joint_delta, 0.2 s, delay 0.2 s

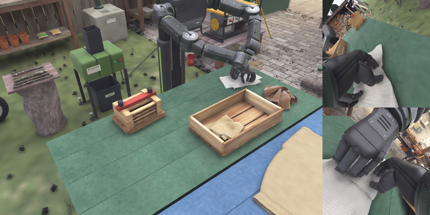R joints 74 10 -89 42 115 -59 -67, 613 -2 13, 0 0 -100, 5 100 0, 23, tips 13 25 103, 19 60 105, 3 62 105, -11 65 102, -23 67 92. L joints 80 23 -102 74 117 -47 -57, 531 6 13, 0 0 -100, 5 100 0, 26, tips 13 -23 103, 16 -60 104, 4 -62 104, -11 -66 102, -23 -68 92. Torso joints 680. Base. Camera 1434 -1149 858, -67 44 -60, 59 81 -6

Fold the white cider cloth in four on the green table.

R498496501490501497494536t500475501i498512500m500510501r500502500l500502500 L497496499494500499497536t499524501i503487502m500491501r500499500l500499500 B500500500
